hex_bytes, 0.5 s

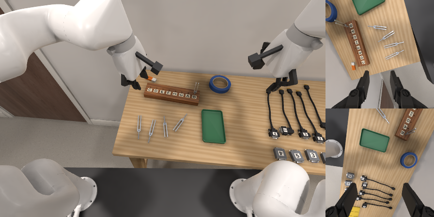R 341 402 400, -9 99 6, -18 -7 98, 89. L -83 428 415, 18 98 6, -45 14 -88, 45. Camera 1495, 0 83 56, 100 0 0

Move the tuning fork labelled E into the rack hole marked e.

6D876A7BD80080080100099D6AF93496487B3BC7F9
